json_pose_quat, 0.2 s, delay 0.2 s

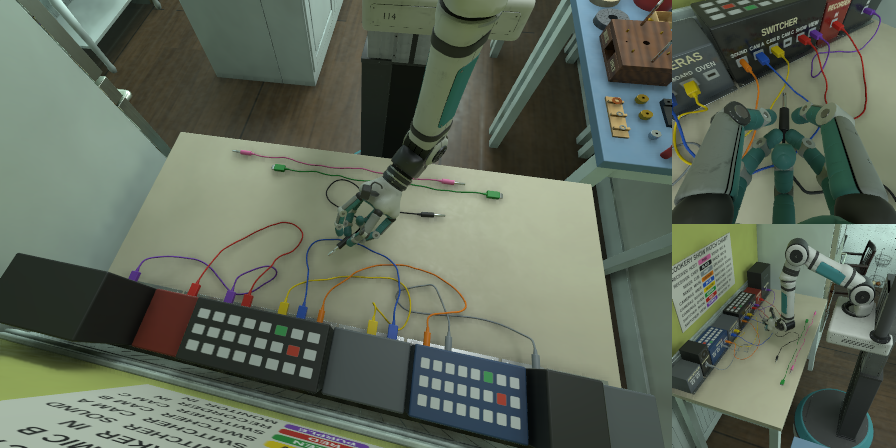R 565 -58 93, 66 -49 -57, -72 -21 -66, 23, tips 0 -28 146, 27 -9 147, 6 7 145, 12 -17 93, -8 -4 145. Base. Camera 819 6 735, -39 -15 -91, -21 97 -7
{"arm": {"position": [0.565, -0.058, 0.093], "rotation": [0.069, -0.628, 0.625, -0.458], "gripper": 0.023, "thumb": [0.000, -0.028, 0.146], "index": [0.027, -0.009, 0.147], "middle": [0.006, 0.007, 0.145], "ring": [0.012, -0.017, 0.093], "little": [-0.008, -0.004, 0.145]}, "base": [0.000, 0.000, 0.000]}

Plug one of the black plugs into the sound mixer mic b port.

{"arm": {"position": [0.596, 0.037, 0.089], "rotation": [0.123, -0.692, 0.555, -0.446], "gripper": 0.008, "thumb": [0.000, -0.028, 0.147], "index": [0.027, -0.009, 0.146], "middle": [-0.001, 0.001, 0.139], "little": [0.002, 0.002, 0.139]}}
